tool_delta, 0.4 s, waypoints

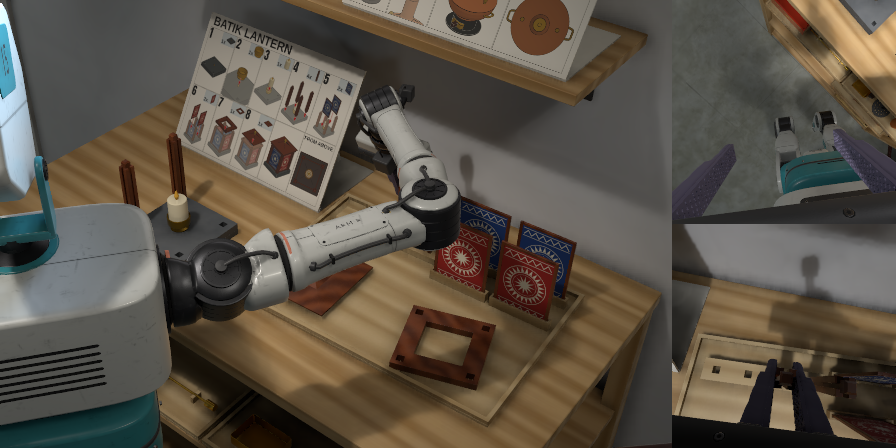R 149 1041 1440, 24 91 35, 81 0 -58, 19. L -542 780 1068, 0 100 0, 97 0 25, 128. Base. Camera 1991, 1 61 79, 100 -1 0

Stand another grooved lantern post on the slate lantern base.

R502491476500500501481 L500500501 B500500500
